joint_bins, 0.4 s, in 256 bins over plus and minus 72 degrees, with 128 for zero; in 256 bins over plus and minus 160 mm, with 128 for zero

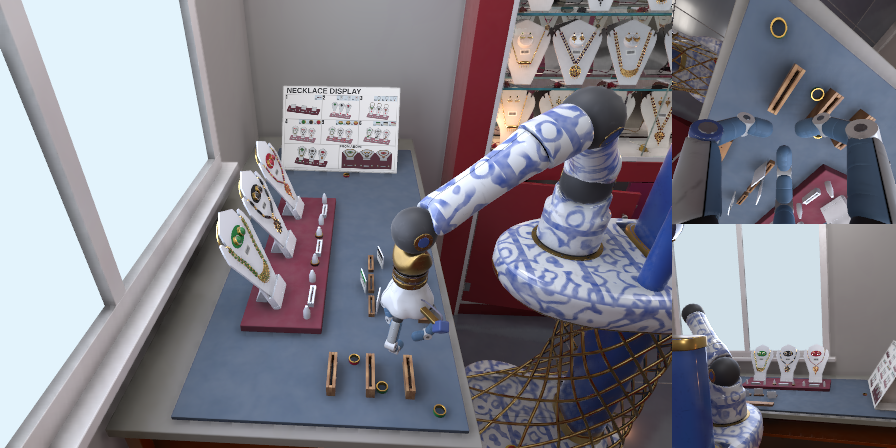R joints -60 45 -34 86 28 58 16, 475 320 961, -1 -1 -100, 100 3 -1, 28, tips 0 -22 133, 19 11 133, -19 11 133. Torso joints 586. Base. Camera 563 904 1602, 5 -83 -55, -100 -6 -1

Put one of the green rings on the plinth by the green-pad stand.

116 135 132 124 130 124 146 51 128 128 128 128 128 128 128 128 128 128 128 128 128
